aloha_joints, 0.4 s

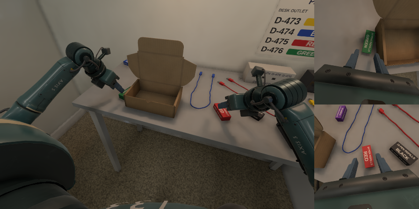R joints 49 13 -39 98 -146 84 15, 577 -21 68, 56 37 -74, 55 -84 0, 54. L joints 17 60 4 109 -117 89 8, 478 426 67, 49 -8 -87, -13 -99 1, 44. Torso joints 257. Base. Camera 104 38 413, 67 34 -65, 46 -89 0
[0.294, 1.048, 0.067, 1.896, -2.037, 1.552, 0.140, 0.40, 0.856, 0.230, -0.688, 1.702, -2.543, 1.469, 0.259, 0.49, 0.257, 0.000, 0.000, 0.000]

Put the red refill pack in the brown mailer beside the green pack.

[0.299, 1.016, 0.046, 1.872, -2.068, 1.540, 0.120, 0.40, 0.852, 0.217, -0.698, 1.659, -2.555, 1.433, 0.247, 0.49, 0.258, 0.000, 0.000, 0.000]
